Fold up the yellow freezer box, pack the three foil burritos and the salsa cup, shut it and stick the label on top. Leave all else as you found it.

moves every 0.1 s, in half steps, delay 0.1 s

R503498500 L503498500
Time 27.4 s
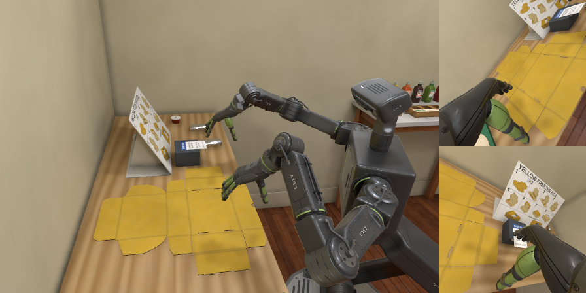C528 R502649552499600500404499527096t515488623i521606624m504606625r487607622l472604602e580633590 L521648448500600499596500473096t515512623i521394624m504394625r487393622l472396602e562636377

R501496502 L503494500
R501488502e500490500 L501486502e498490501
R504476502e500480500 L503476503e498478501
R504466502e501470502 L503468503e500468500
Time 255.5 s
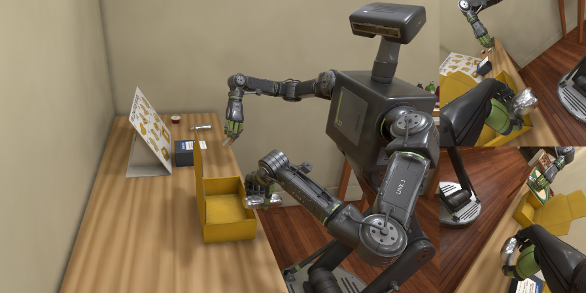C528 R514653568483598510511512401043t514515625i521572625m504573625r487571621l473569610e582622613 L534658454500600500515500401043t515486624i521427625m504428625r487428621l473431609e587623378

R468482419t502506499 L470498439
R474482414 L472498445
R482482413 L484498466
R483484412
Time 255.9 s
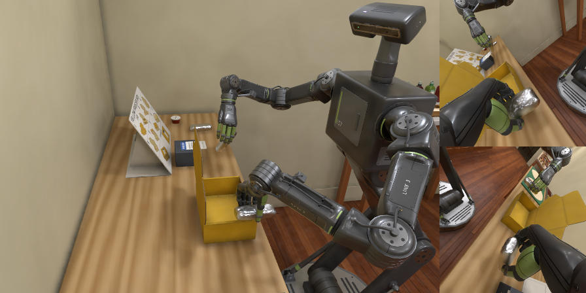C528 R508650549483598510511512401043t515515624i521572625m504573625r487571621l473569610e569627603 L528658443500600500515500401043t515486624i521427625m504428625r487428621l473431609e589622376

R486484415
R486484415
R487486414
R489490413
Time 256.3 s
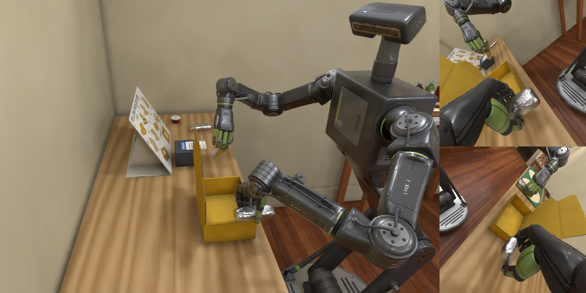C528 R504647530483598510511512401043t515515624i521572625m504573625r487571621l473569610e558629591 L528658443500600500515500401043t515486624i521427625m504428625r487428621l473431609e589622376

R493492411
R497496410
R500498413
R503500414
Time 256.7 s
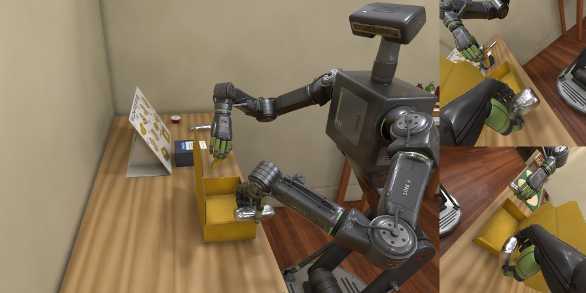C528 R503647510483598510511512401043t515515624i521572625m504573625r487571621l473569610e550631577 L528658443500600500515500401043t515486624i521427625m504428625r487428621l473431609e589622376

R503500411
R503504414t499506500
R504510418 Lt499493500r501500500
R505520425
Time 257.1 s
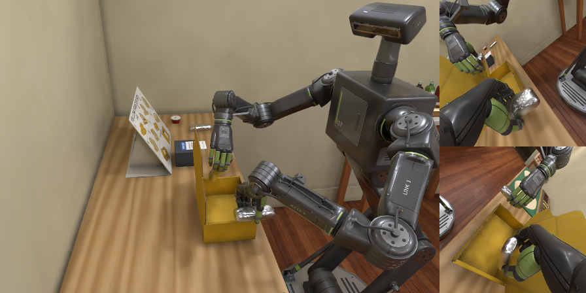C528 R503648493483598510511512401043t515515624i521572625m504573625r487571621l473569610e546631566 L528658443500600500515500401043t515486624i521427625m504428625r487428621l473431609e589622376

R504532439
R502542453
R502552472
R501554486
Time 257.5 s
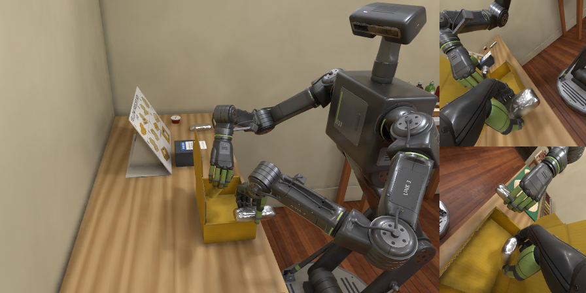C528 R503658479483598510511512401043t514515625i521572625m504573625r487571621l473569610e545634555 L528658443500600500515500401043t515486625i521427625m504428625r488427621l473431609e589622376

R502534496
hold
hold
Rt502506499
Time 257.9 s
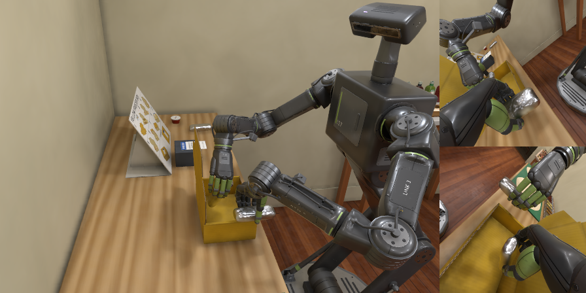C528 R503663479483598510511512401043t514515625i521572625m504573625r487571621l473569610e547636555 L528658443500600500515500401043t515486625i521427625m504428625r488427621l473431609e589622376

hold
hold
R501498504 L501496504
R501498507 L501496507
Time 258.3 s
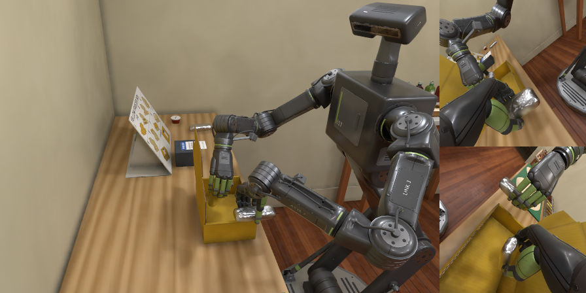C528 R503663479483598510511512401043t515515624i521572625m504573625r487571621l473569610e547636555 L528658443500600500515500401043t515486625i521427625m504428625r488427621l473431609e589622376

R502496506
hold
hold
R500514503
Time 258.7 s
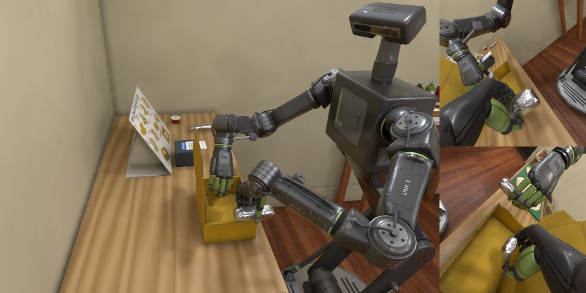C528 R503663479483598509511511401043t515515624i521572625m504573625r487571621l473569610e547636556 L528658443500600500515500401043t515486625i521427625m504428625r488427621l473431609e588622376

R497532503
R498536501
R503532500500498503500
R508528501498498507500t499506499i500495499
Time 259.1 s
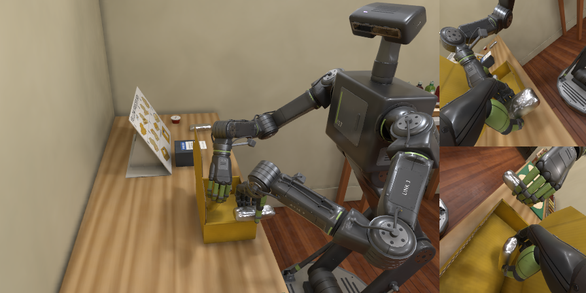C528 R502670479483598509511512401043t515515624i521572625m504573625r487571621l473569610e548638556 L528658443500600500515500401043t515486625i521427625m504428625r488427621l473431609e588622376

R514524504499498511500
R518522506499498514500
R521520506497500515500
R522520505497498515500
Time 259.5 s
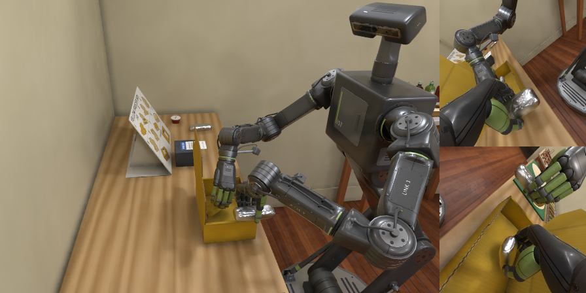C528 R505676480473596508511511401043t514515624i521572625m504573625r487571621l473569610e553643560 L528658443500600500515500401043t515486625i521427625m504428625r488427621l473431609e588622376

R520522504497498515500e527524514
R514524504497498515500 Lt501493499r499500500
R513526502499498514500
R511526504499498514500t501505500i500494499
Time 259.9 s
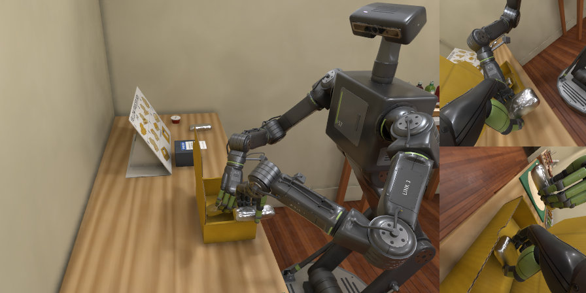C528 R508682480462592506512511401042t514515624i521572625m504573625r487571621l473569610e559648563 L528658443500600500515500401043t516486624i521427625m504428625r487427621l473431609e588622376

R508524504497498515500
R507514502
R504502502500500503500
R501498502
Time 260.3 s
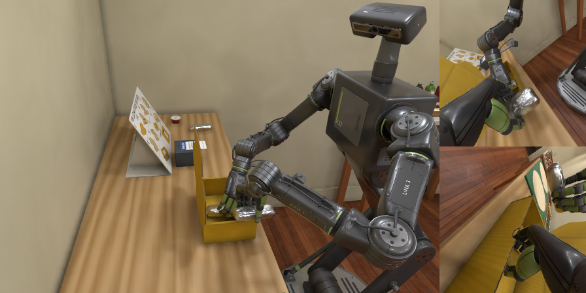C528 R509685480455589505512511401043t514515624i521572625m504573625r487571621l473569610e562650565 L528658444500600500515500401043t516486624i521427625m504428625r487427621l473431609e588622376

hold
R501500502t501505500i500496500
R501502502t500502500i500499500
R501504502t500499500i500501500m500501500r500501500l500501500 Lt499494499
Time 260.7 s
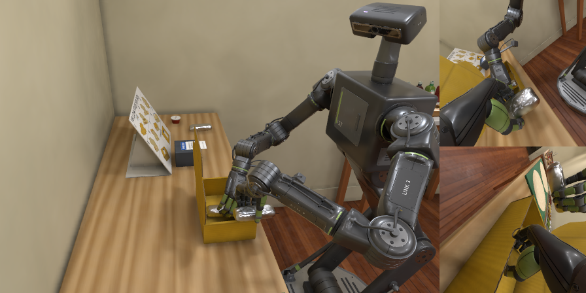C528 R509685480455589505512511401043t514515624i521572626m504573625r487571621l473569610e562650565 L528658443500600500515500401043t516486624i521427625m504428625r487427621l473431609e588622376

R501504502t500497500i500503500m500503500r500504500l500504500
Rt501495500i500505500m500505500r500506500l500506500
Rt501491500i500513500m500512500r500513500l500515500
R501494502t501495500i500515499m500509500r500511500
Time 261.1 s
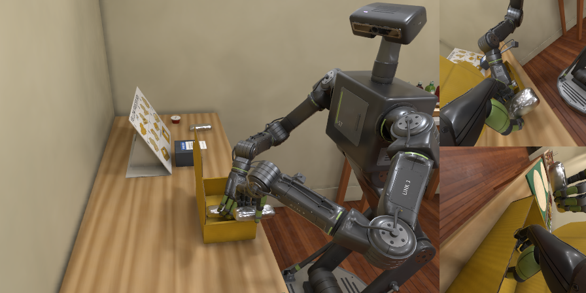C528 R509686480455589505512511401051t514511624i521575626m504577625r487576621l473574610e563650565 L528658443500600500515500401043t516486624i521427625m504428625r487427621l473431609e588622376

R501468502t501499500i500513499
R501440502i500505499l500504499
R503424503t500502500i500498500
R501420507500502500500i500496501
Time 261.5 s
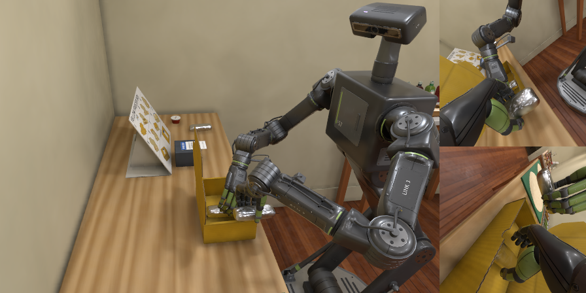C528 R509675480455589505512511401064t515508624i521589625m504585625r487585621l473587609e559647565 L528658443500600500515500401043t516486624i521427625m504428625r487427621l473431609e588622376

R495426522499504498500
R491440542499508498500i500498500
R483460564497514497500
R479476581496516498500 L500496506
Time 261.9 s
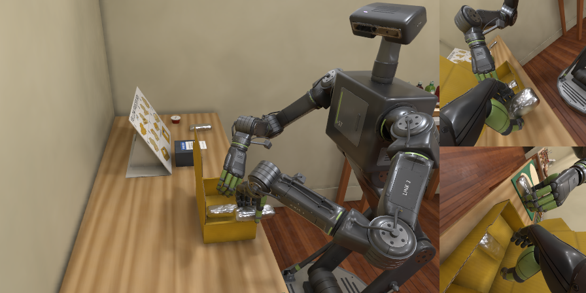C528 R506662489457590507505510401061t515509624i521585625m504585625r487585621l473587609e557643571 L528658443500600500515500401043t516486624i521427625m504428625r487427621l473431609e588622376

R477484590496518498500 L483498523
R478488595495520497500 L466500540
R477490596495520497500 L458502546
R475492594496520495500e528488552 L456502548
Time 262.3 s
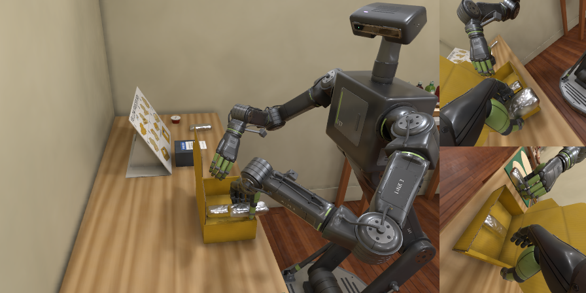C528 R501660509460591509491506401061t515509624i521585625m504585625r487585621l473587609e562640585 L521659450500600500515500401043t516486624i521427625m504428625r487427621l473431609e581623382

R475490594497520497500 L456502548
R475490594496520498500 L458500546
R469492590496520498500 L459500545
R461494583496520498500 L462500542
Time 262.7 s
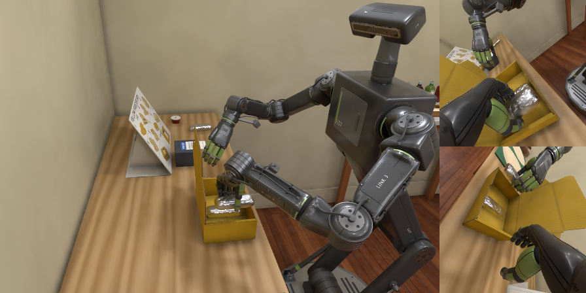C528 R496658528463592511478503403061t515509624i521585625m504585625r487585621l473587609e567637593 L513659459500600500515500401043t516486624i521427625m504428625r487427621l473431609e573624390

R448498575497520497500 L477500525
R438502566496520495500 L494498508
R431506558496520498500
R432506550496518498500
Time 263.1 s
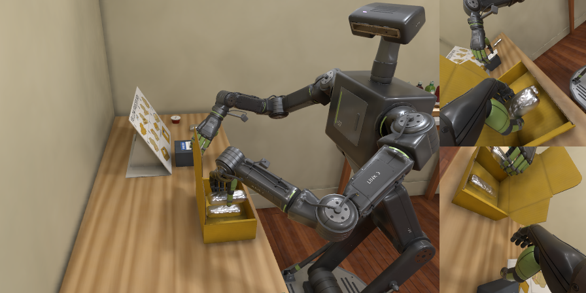C528 R481659546468594514461500408061t515509624i521585625m504585625r487585621l473587609e567633596 L508660464500600500515500401043t515486624i521427625m504428625r487427621l473431609e568624397

R459502529
R488498510
R502498499501502502500
hold
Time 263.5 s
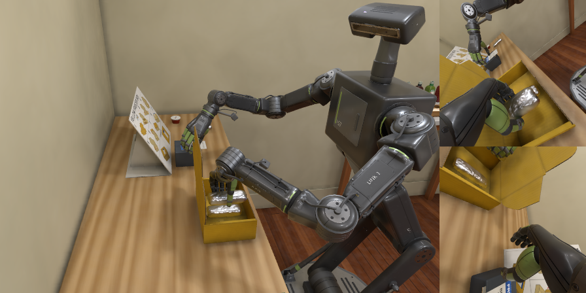C528 R475660550469594514457500410061t515509624i521585625m504585625r487585621l473587609e564632595 L508660464500600500515500401043t515486624i521427625m504428625r487427621l473431609e568624396

hold
hold
hold
R503496497 L502496496
R502496496
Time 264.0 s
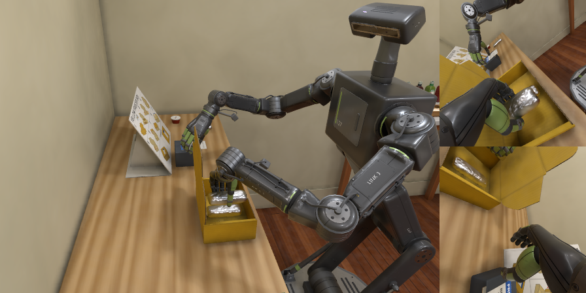C528 R475660549469594515457500410061t515509624i521585625m504585625r487585621l473587609e564632595 L508660464500600500515500401043t515486624i521427625m504428625r487427621l473431609e568624396

hold
R503498497 L503498497
hold
hold
L503530497500498500500
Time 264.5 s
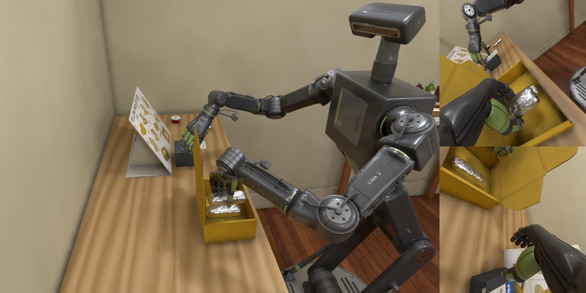C528 R475660549469594515457500410061t515509624i521585625m504585625r487585621l473587609e564633595 L508660464500600500515500401043t515486624i521427625m504428625r487427621l473431609e568624396

L505564496
L507574496500498500500e512526505
L506566498
L503556497
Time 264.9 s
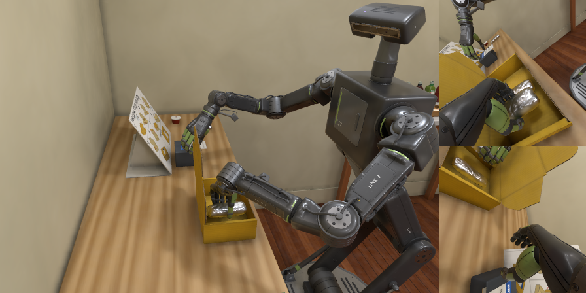C528 R475660549469594515457500410061t515509624i521585625m504585625r487585621l473587609e564633595 L509675463500600500516500401043t515486624i521427625m504428625r487427621l473431609e571629397

L502548499
L502538499
L502528499
L504524499
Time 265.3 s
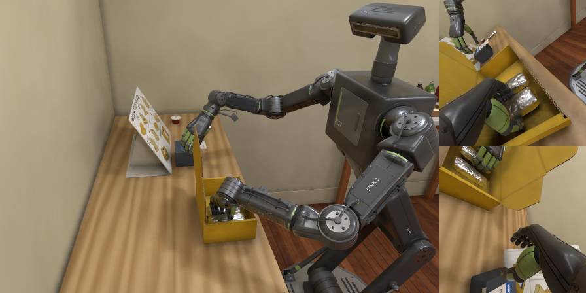C528 R475660549469594515457500410061t515509624i521585625m504585625r487585621l473587609e564633595 L509684463500600500516500401043t515486624i521427625m504428625r487427621l473431609e573633399

L503518497
L502508499
hold
hold
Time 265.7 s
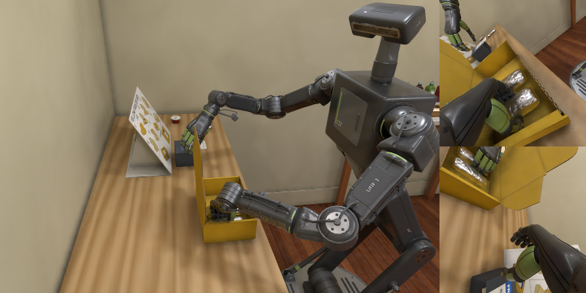C528 R475660549469594515457500410061t515509624i521585625m504585625r487585621l473587609e564633595 L509687463500600500516500401043t515486624i521427625m504428625r487427621l473431609e573634400

hold
Rt500494500i500506500m500506500r500506500l500502500 L503500497t499495500m501502500
Rt500488500i500512500m500512500r500512500l500508498 Lt500498500i500501500m500501500
Lt500501500i500499500m500499500r500499500l500499500
Rl500507497 Lt500503500i500496500m500497500r500496500l500496500
Lt500505500i500494500m500495500r500494500l500494500
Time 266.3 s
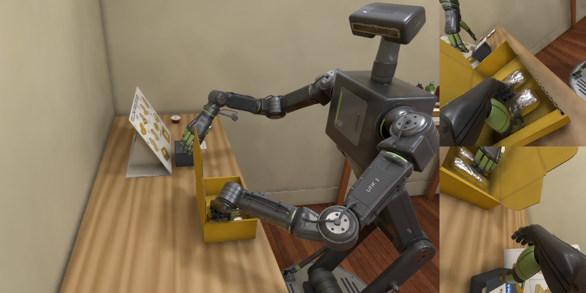C528 R475660549469594515457500410082t515499624i521595625m504595625r487595622l473594607e564633595 L509687463500600500516500401045t515487624i521426625m504428626r487426622l473431609e573634400

L503494497t500508500i500489500m500488500r500491500l500486500
Rl499502499 L503472497i500489500m500486500
L500444500t500502500i500494500m500488499
L500424500t500499500i500499500m500495499l500496500
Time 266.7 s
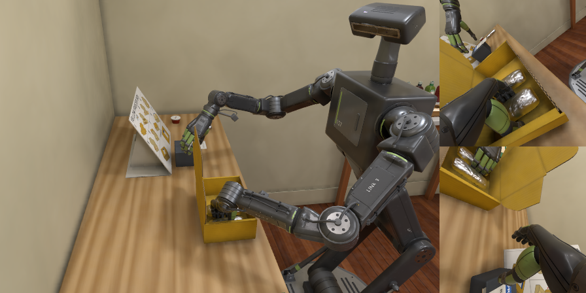C528 R475660549469594515457500410085t515496624i521597625m504596625r487597621l473595607e564633595 L509684463500600500516500401064t515494624i521415625m504415625r487417622l473417609e573632398

L502416506t500496500i500502500m500502500
L505424522500496500500m500504501
L508438543500492500500r501499500e478476508
L510458570500490500500m500502500
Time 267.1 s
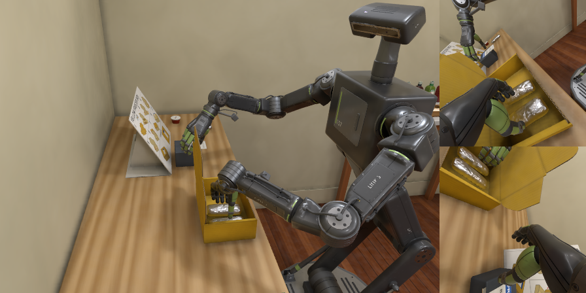C528 R475660549469594515457500410085t515496624i521597625m504596625r487597621l473595607e564633595 L509669465500600500518500402061t515491624i521416625m504414625r487416621l473414609e570628397

L513476589500488500500
L516486599502486499500
L516490602502484499500
L514492603501484502500
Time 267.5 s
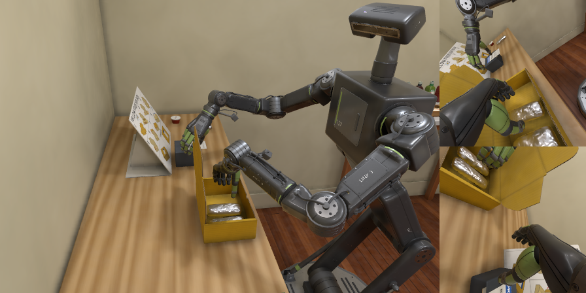C528 R475660549469594515457500410085t515496624i521597625m504596625r487597621l473595607e564633595 L511663486501600500528499404059t515490624i521416625m504416625r488416621l473414609e563627408

L514492603501484502500
L516490602500484500500
L517490601500484500500
L516492602501484502500
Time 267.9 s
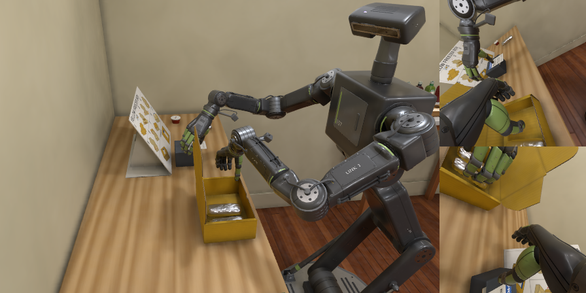C528 R475660549469594515457500410085t515496624i521597625m504596625r487597621l473595607e564633595 L514661509501600499540499408059t515490624i521416625m504416625r488416621l473414609e558628425

L515492595501486502500e484484577
L511494556501490502500e488482544
hold
L502498496
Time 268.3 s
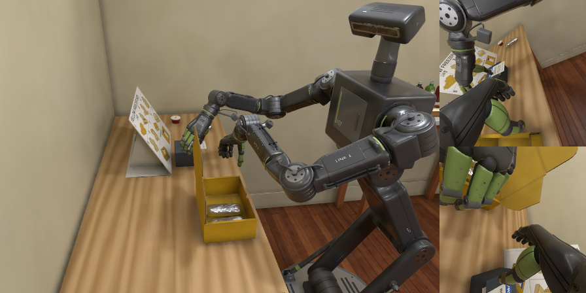C528 R475660550469594515457500410085t515496624i521597625m504596625r487597621l473595607e564632595 L516661526500600499548499412059t515490624i521416625m504416625r488416621l473414609e556625435

hold
hold
B502496498
B505490496
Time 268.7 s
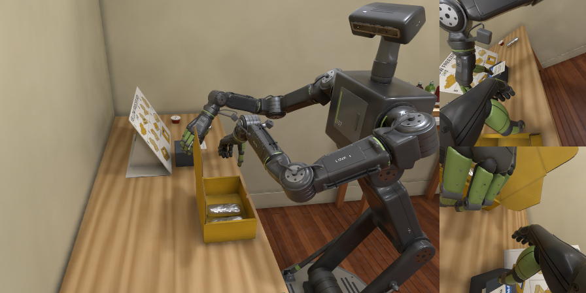C528 R475660549469594515457500410085t515497624i521597625m504596625r487597621l473595607e564633595 L516660526500600500548500412059t515490624i521416625m504416625r488416621l473414609e555625436

B508482493
B511475491
B513469488
B516463486
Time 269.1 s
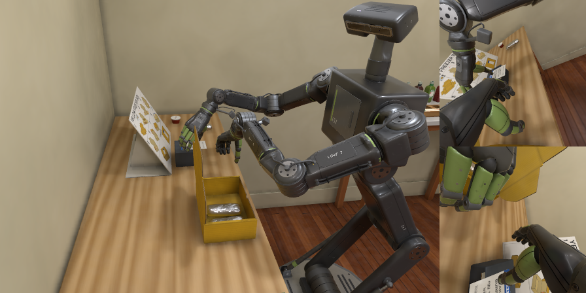C528 R471660561470594516455500411085t515497624i521597625m504596625r487597621l473595607e561632606 L511660536500600500546500411059t515490624i521416625m504416625r488416621l473414609e548625448

B518457483
B520452481
R501498502 B522449480
B523446479
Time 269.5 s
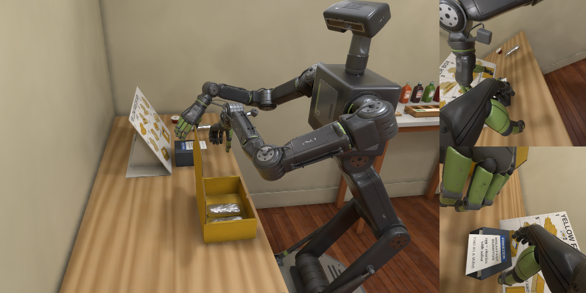C528 R465660584470594517451500413085t515497624i521597625m504596625r487597621l473595607e557632623 L504660557500600500542500409059t515490624i521416625m504416625r488416621l473414609e538625465

B524443479
B524442478
B525442478
B524444478
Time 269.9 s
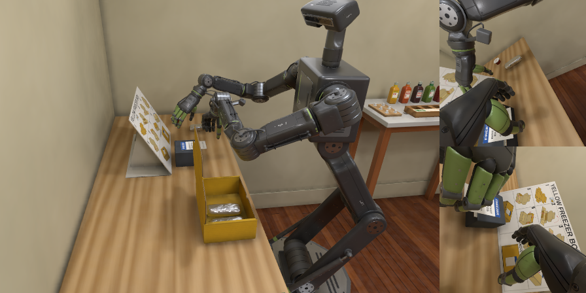C528 R458660618472594519445500416085t515497624i521597625m504596625r487597621l473595607e552632651 L495660589500600500536500407059t515490624i521416625m504416625r488416621l473414609e522625494

B523445479
B522448479
B521451481
B519455483
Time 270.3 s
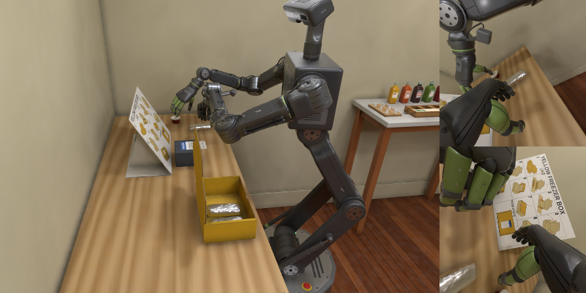C528 R452660655473594521439500421085t515497624i521597625m504596625r487597621l473595607e549632684 L487660624500600500529500404059t515490624i521416625m504416625r488416621l473414609e506625530

B517460485
B515466487
B512473489
B509479492
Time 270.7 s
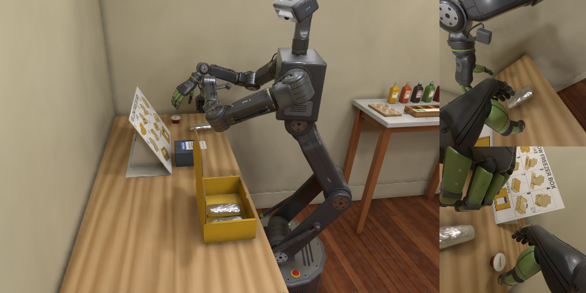C528 R450660679474594522436500424085t515497624i521597625m504596625r487597621l473595607e548632702 L483660646500600500525500403059t515490624i521416625m504416625r488416621l473414609e499625549

B506486494
B503494497
hold
hold
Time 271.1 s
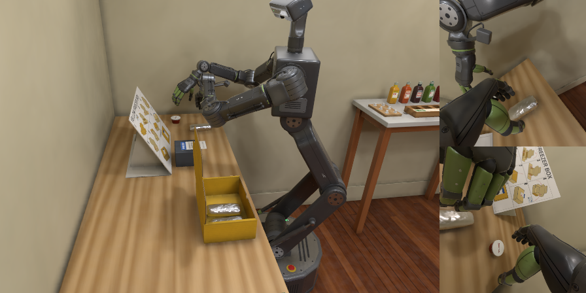C528 R450660686474594522434500425085t515497624i521597625m504596625r487597621l473595607e548632706 L483660653500600500523500403059t515490624i521416625m504416625r488416621l473414609e497625554

R481510493 L487512516t500508500i500492500m500492500r500492500l499492498e497482524
R459526492 L473528539t500513500i500487500m500487500r500487500l499489496e494466539
R451534492500498500500 L465532545i500489500e495460546
R454528492 L468528540e501466544
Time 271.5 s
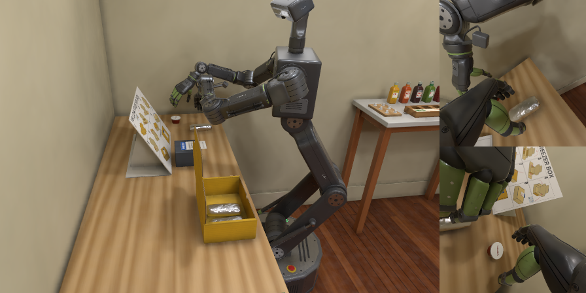C528 R446663684474594522435500424085t515496624i521597625m504596625r487597621l473595607e544633703 L480663656500600500523500403073t515497624i521408626m504409625r488408622l472406607e496622558

R474514491 L483514520e502480527
L497502503
hold
hold
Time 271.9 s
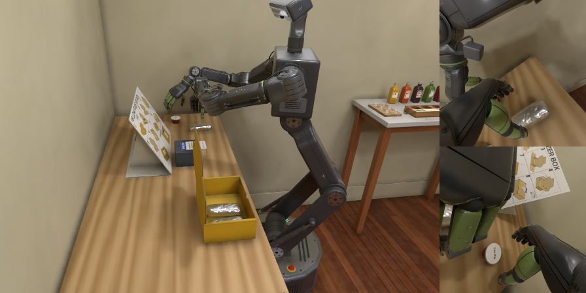C528 R439667683474594522435500424085t515497624i521597625m504596625r487597621l473595607e539634699 L475668662500600500523500403085t515503624i521403625m504403625r488403622l473406607e496617564

hold
hold
hold
hold
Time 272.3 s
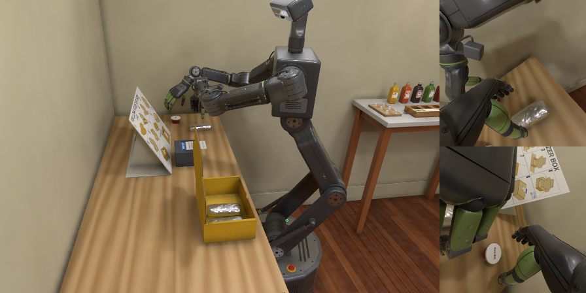C528 R439667683474594522435500424085t515497624i521597625m504596625r487597621l473595607e539634699 L475668662500600500523500403085t515503624i521403625m504403625r488403622l473406607e496617564

R503496497 L504496499
R503496500
hold
hold
